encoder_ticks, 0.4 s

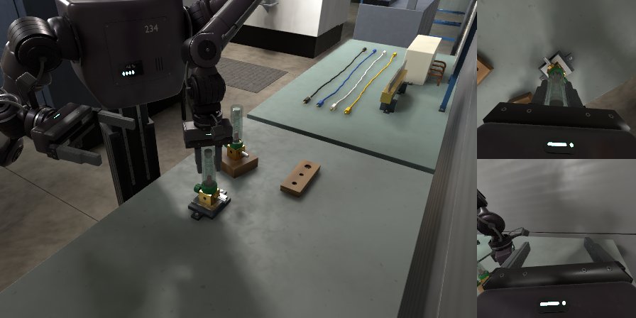R joints -16 28 36 144 -60 1 -115, 437 -182 300, 74 66 -9, 66 -75 -5, 110. L joints 128 15 -125 117 -52 22 -12, 391 43 127, 0 0 -100, -36 -93 0, 35. Torso joints 768. Base. Camera 1009 -307 628, -68 48 -56, 57 82 2
1867,2362,2457,3688,1365,2054,734,110,3502,2215,621,3382,1455,2297,1907,35,768,0,0,2048

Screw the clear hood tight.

1868,2363,2454,3687,1366,2053,734,110,3558,2168,558,3388,1541,2321,1359,27,768,0,0,2048
